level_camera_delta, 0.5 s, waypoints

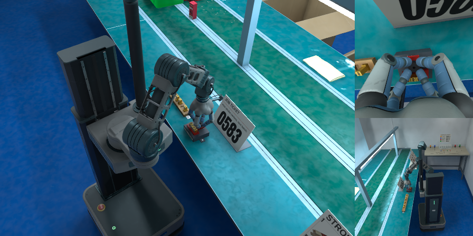R 117 1123 1043, 0 100 0, -43 0 -90, 21, tips 0 -20 157, 20 0 157, 0 21 157, -20 0 157. Base. Camera 1935, 0 72 69, 100 0 0

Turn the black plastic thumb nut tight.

R500491499500492500485t500503499i496500498m500495498r505500498 B500500500
